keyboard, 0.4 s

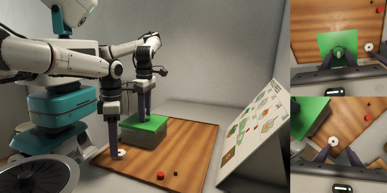R -104 325 560, 0 100 0, 14 0 -99, 68. L -2 287 729, 1 100 0, -40 0 -91, 43. Base. Camera 390, 0 26 97, 100 0 0

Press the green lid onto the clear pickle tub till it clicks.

L> r8 w1 x10
